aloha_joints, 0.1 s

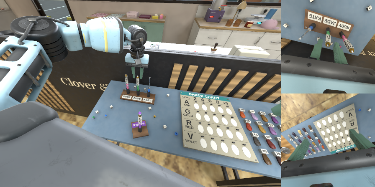R joints 130 57 -83 114 -69 108 -120, 399 -280 1180, 0 0 -100, 0 100 0, 110. L joints 123 32 -110 77 -76 81 -125, 576 226 1023, 0 0 -100, -24 97 0, 31. Torso joints 468. Base. Head 22 47. Camera 146 30 1386, 63 26 -73, 38 -92 0
[2.139, 0.567, -1.912, 1.350, -1.319, 1.422, -2.177, 0.28, 2.266, 1.003, -1.453, 1.983, -1.206, 1.878, -2.092, 1.00, 0.468, 0.000, 0.000, 0.000, 0.392, 0.825]

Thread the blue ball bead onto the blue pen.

[2.174, 0.557, -1.897, 1.376, -1.300, 1.453, -2.105, 0.28, 2.265, 1.004, -1.453, 1.984, -1.206, 1.878, -2.092, 1.00, 0.468, 0.000, 0.000, 0.000, 0.391, 0.825]
